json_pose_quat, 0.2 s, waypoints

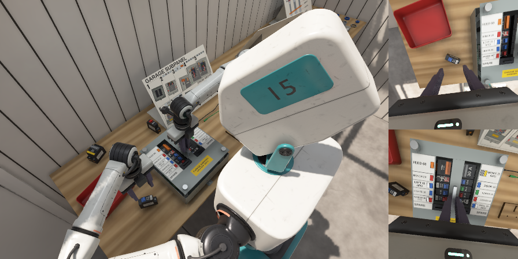R 410 -1 134, 0 0 -100, 0 -100 0, 12. L 377 251 169, 0 0 -100, 0 -100 0, 62. Base. Camera 20 335 946, 42 -43 -80, -73 -69 -1
{"right": {"position": [0.410, -0.001, 0.134], "rotation": [0.001, 1.000, -0.002, 0.000], "gripper": 0.012}, "left": {"position": [0.377, 0.251, 0.169], "rotation": [0.000, -1.000, -0.002, 0.001], "gripper": 0.062}, "base": [0.000, 0.000, 0.000]}

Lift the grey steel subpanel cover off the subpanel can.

{"right": {"position": [0.406, -0.020, 0.158], "rotation": [0.001, 1.000, -0.002, 0.001], "gripper": 0.000}, "left": {"position": [0.377, 0.250, 0.169]}}
